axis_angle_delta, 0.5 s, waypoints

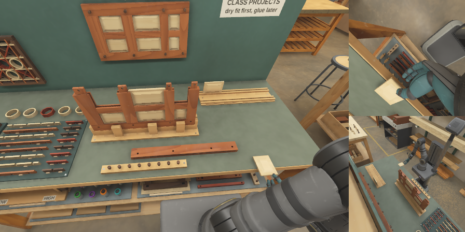R 216 -256 858, 98 0 -17, -17 0 -98, 28, tips 13 19 105, 20 59 105, 5 59 105. Base. Head -5 48. Camera 17 151 1494, 67 -6 -74, -9 -100 0

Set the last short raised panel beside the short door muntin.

position: 3.7 0.0 0.1; rotation: 0.00 -0.09 -1.00 0.5; gripper: 2.8; thumb: 0.0 -0.1 0.0; index: 0.0 0.0 0.1; middle: 0.0 0.1 -0.1
base: 0.0 0.0 0.0
head: -0.1 0.0
